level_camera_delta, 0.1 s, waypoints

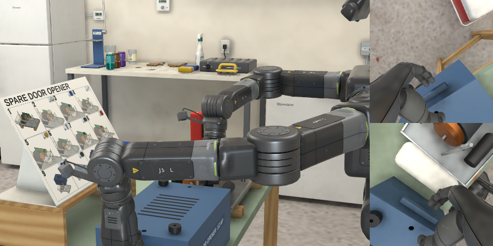R 42 490 1408, -28 57 -77, 19 82 54, 60, tips 15 9 124, 24 84 126, 6 84 126, -10 40 66, -21 39 60. L -120 489 1069, 29 57 77, 19 -82 53, 60, tips 15 -9 124, 23 -84 125, 6 -84 125, -10 -40 66, -21 -39 59. Base. Camera 630, 0 22 98, 100 0 0

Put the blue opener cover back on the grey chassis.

R495515490502500499499t499500500i500500500m500500500r500500500l500500500 L505510509500500500499t500500500i500500500m500500500r500500500l500499499 B500500500
